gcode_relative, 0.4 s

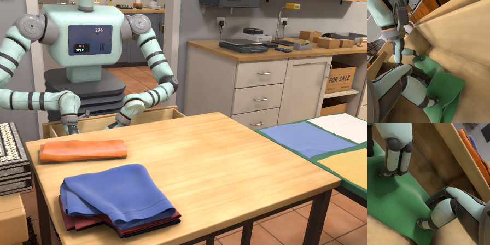R 408 -166 680, -9 -8 -99, 99 -5 -9, 33, tips 14 16 105, 17 62 105, 4 62 105. L 406 -29 681, 0 0 -100, 7 100 0, 29, tips 10 -17 104, 18 -59 105, 4 -59 105. Base. Camera 1620 -455 1311, -78 50 -37, 51 86 6

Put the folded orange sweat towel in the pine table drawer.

T1 G91 G1 X0.7 Y0.4 Z-2.0 A0.0 B0.0 C0.0 S43.0
T1 M100 (thumb) -0.3 -4.6 0.1
T1 M100 (index) -0.4 5.5 0.0
T1 M100 (middle) 0.0 4.8 0.0
T2 G91 G1 X-0.1 Y5.0 Z-0.9 A0.0 B0.0 C0.0 S40.2
T2 M100 (thumb) 0.9 5.1 0.0
T2 M100 (index) 0.1 -4.7 -0.1
T2 M100 (middle) 0.0 -5.4 0.0
